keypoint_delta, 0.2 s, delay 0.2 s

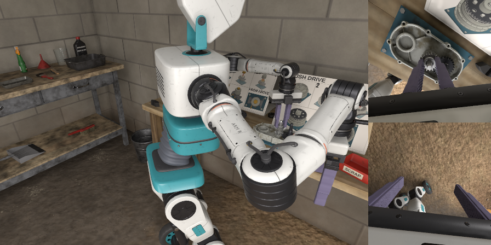R 355 468 508, 0 100 0, -42 0 -91, 128. L 436 555 1004, 0 100 0, 100 0 -2, 27. Base. Camera 1460, -2 47 88, 100 3 0

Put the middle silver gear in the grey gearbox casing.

R500500500 L500509500515500499485500500 B500500500
